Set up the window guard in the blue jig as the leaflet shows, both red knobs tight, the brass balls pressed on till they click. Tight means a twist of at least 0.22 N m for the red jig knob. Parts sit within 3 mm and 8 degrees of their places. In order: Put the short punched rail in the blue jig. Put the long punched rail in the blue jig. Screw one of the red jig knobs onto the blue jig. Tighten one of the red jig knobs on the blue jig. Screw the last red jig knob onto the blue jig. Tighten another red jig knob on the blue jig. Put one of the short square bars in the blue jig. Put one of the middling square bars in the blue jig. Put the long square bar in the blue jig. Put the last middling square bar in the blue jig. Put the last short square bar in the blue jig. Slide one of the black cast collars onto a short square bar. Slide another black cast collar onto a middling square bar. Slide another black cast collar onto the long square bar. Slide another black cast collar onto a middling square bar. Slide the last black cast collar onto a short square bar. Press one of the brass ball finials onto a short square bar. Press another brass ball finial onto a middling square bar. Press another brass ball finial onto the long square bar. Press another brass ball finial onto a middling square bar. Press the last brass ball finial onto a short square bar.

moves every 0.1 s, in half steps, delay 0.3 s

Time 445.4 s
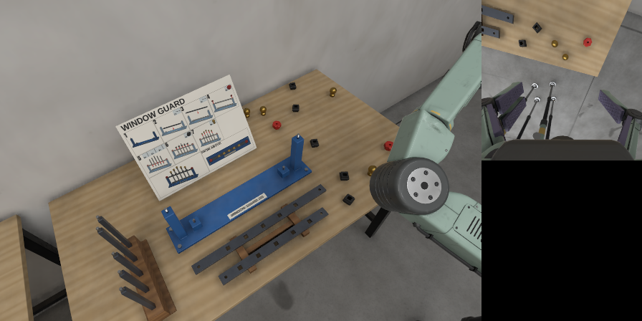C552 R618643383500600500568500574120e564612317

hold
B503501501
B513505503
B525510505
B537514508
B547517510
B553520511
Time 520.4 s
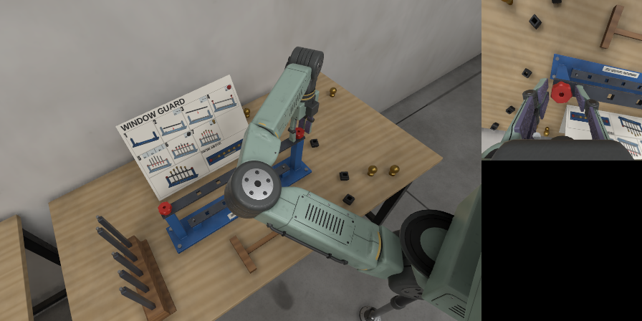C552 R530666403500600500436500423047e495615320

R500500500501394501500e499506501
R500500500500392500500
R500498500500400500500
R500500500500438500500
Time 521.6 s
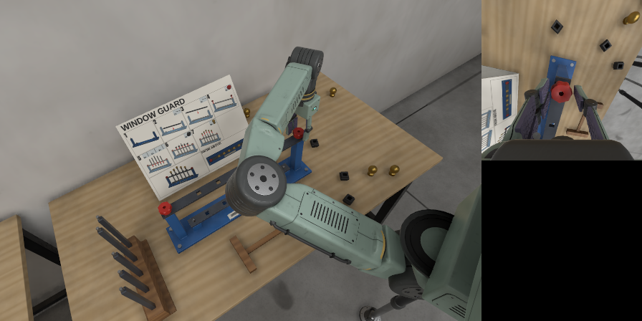C552 R530666403500600500571500430040e497610319

R500500500500508500500
R500500500500546500500
R500500500500588500500
R500500500500610500500
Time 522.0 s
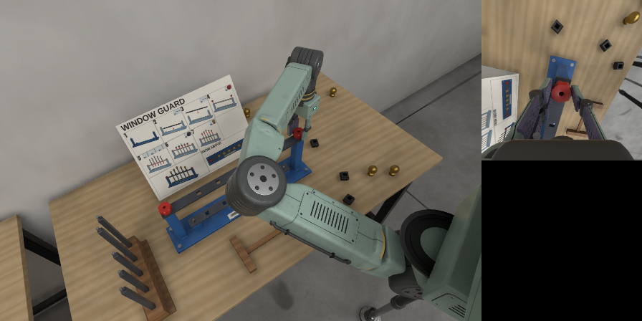C552 R530666403500600500571500429033e497610319

R501500499500612500500e487542512
R501500499500612500500
R501500499500612500500
R501500499499610499500
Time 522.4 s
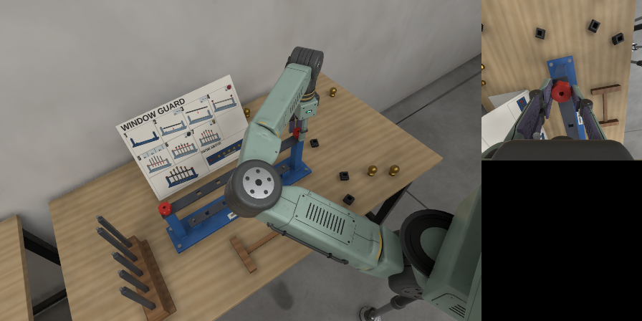C552 R530666403499600500514500401033e494618321

R501500499499610499500e497514506
R501500499500612500500e500502500
R503500497500610500500
R503500497497612500500e500496497
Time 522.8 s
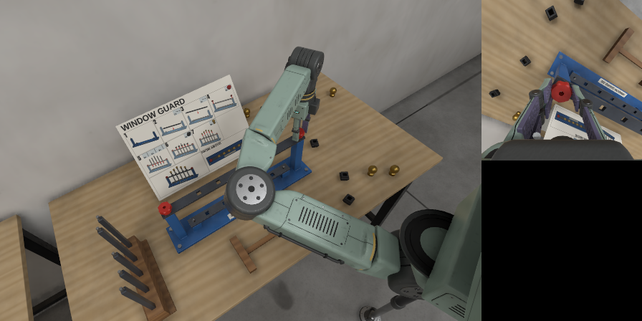C552 R530666403499600500445500416033e493623322

R503500497497612500500
R503500497499610501500e500504503
R502500496499612501500e501494499
R502500496499614501500
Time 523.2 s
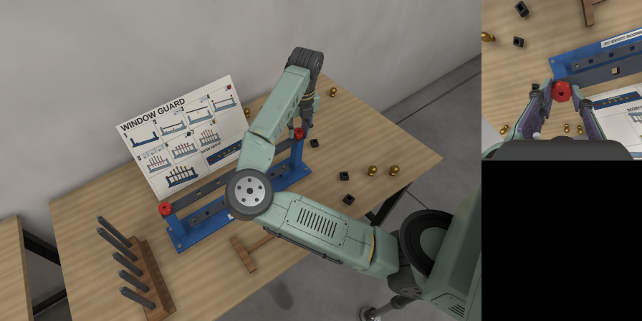C552 R530666403500600500400500495033e493624322

R502500496499610501500e500496497
R500500497499612501500e502490496
R500500497499614501500
R500500497499612501500e500496497
